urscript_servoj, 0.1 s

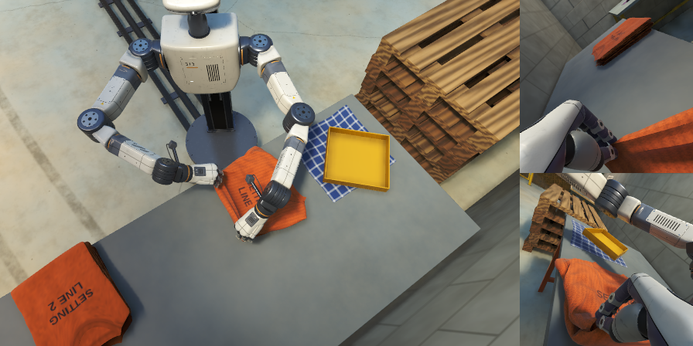R joints 87 29 -86 85 127 -57 -48, 534 26 896, -11 25 -96, -4 97 26, 0, tips 15 42 124, 22 50 126, 8 52 127, -13 47 122, -27 49 109. L joints 86 24 -73 49 100 -61 -32, 748 122 898, 5 -11 -99, -62 78 -11, 1, tips 15 -36 126, 22 -52 126, 4 -52 126, -13 -47 121, -27 -49 109. Torso joints 555. Base. Camera 1017 143 2006, -40 4 -91, 7 100 2
servoj([1.5221, 0.5106, -1.4974, 1.4800, 2.2222, -0.9890, -0.8320]) # right
rq_move(255) # right
set_thumb([0.015, 0.042, 0.124]) # right
set_index([0.022, 0.050, 0.126]) # right
set_middle([0.008, 0.052, 0.127]) # right
set_ring([-0.013, 0.047, 0.122]) # right
set_little([-0.027, 0.049, 0.109]) # right
servoj([1.4926, 0.4148, -1.2765, 0.8595, 1.7443, -1.0664, -0.5510]) # left
rq_move(254) # left
set_thumb([0.015, -0.036, 0.126]) # left
set_index([0.022, -0.052, 0.126]) # left
set_middle([0.004, -0.052, 0.126]) # left
set_ring([-0.013, -0.047, 0.121]) # left
set_little([-0.027, -0.049, 0.109]) # left
set_torso([0.555])
set_base([0.000, 0.000, 0.0000])

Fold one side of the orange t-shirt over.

servoj([1.5037, 0.5262, -1.5108, 1.4615, 2.2131, -1.0049, -0.8695]) # right
set_thumb([0.020, 0.076, 0.105]) # right
set_index([0.018, 0.029, 0.115]) # right
set_middle([0.004, 0.039, 0.120]) # right
set_ring([-0.012, 0.048, 0.121]) # right
servoj([1.4661, 0.3590, -1.2579, 0.8033, 1.7056, -1.0553, -0.5643]) # left
rq_move(255) # left
set_thumb([0.019, -0.078, 0.105]) # left
set_index([0.019, -0.030, 0.116]) # left
set_middle([0.005, -0.041, 0.120]) # left
set_base([0.000, 0.000, 0.0001])
